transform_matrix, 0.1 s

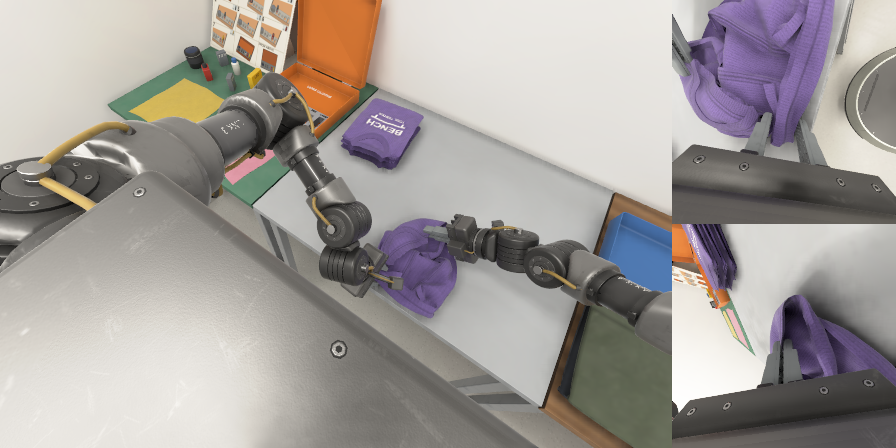R 554 69 50, 7 81 -58, -6 -57 -82, 2. L 385 117 25, 44 -20 -87, -89 1 -46, 34. Base. Camera 105 40 717, 42 31 -86, 59 -81 0
right matrix: 0.996 -0.061 0.072 0.554 -0.094 -0.572 0.815 0.069 -0.008 -0.818 -0.575 0.050; gripper: 0.002
left matrix: -0.102 -0.890 0.444 0.385 -0.979 0.010 -0.205 0.117 0.178 -0.456 -0.872 0.025; gripper: 0.034
base: 0.000 0.000 0.000

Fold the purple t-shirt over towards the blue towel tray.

right matrix: 0.995 -0.061 0.073 0.554 -0.095 -0.572 0.815 0.069 -0.008 -0.818 -0.575 0.051; gripper: 0.000
left matrix: -0.090 -0.919 0.384 0.379 -0.979 0.011 -0.201 0.117 0.181 -0.394 -0.901 0.023; gripper: 0.060
